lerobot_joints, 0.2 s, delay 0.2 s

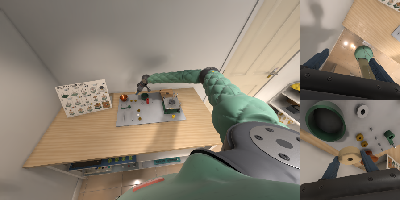R joints 73 46 -96 82 -96 42 -9, 924 -281 114, 34 33 -88, -70 71 0, 57. L joints -1 112 14 112 115 -92 26, 587 556 634, 0 0 -100, 0 -100 0, 110. Torso joints 910. Base. Head -26 45. Camera 137 -34 811, 63 -31 -71, -44 -90 0
{"right_j1.pos": 72.7, "right_j2.pos": 46.4, "right_j3.pos": -95.7, "right_j4.pos": 81.8, "right_j5.pos": -95.6, "right_j6.pos": 42.1, "right_j7.pos": -9.2, "right_grip.pos": 52, "left_j1.pos": -1.2, "left_j2.pos": 112.3, "left_j3.pos": 13.7, "left_j4.pos": 112.3, "left_j5.pos": 115.0, "left_j6.pos": -91.9, "left_j7.pos": 25.7, "left_grip.pos": 100, "t1.pos": 909.6, "forward.pos": 0.0, "left.pos": 0.0, "turn_left.pos": 0.0, "pan.pos": -26.2, "tilt.pos": 44.6}

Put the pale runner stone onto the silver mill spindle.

{"right_j1.pos": 73.8, "right_j2.pos": 56.7, "right_j3.pos": -93.9, "right_j4.pos": 91.8, "right_j5.pos": -91.2, "right_j6.pos": 45.6, "right_j7.pos": -18.1, "right_grip.pos": 43, "left_j1.pos": -1.4, "left_j2.pos": 112.3, "left_j3.pos": 13.7, "left_j4.pos": 112.1, "left_j5.pos": 115.0, "left_j6.pos": -91.8, "left_j7.pos": 25.5, "left_grip.pos": 100, "t1.pos": 909.6, "forward.pos": 0.0, "left.pos": 0.0, "turn_left.pos": 0.0, "pan.pos": -26.1, "tilt.pos": 44.6}
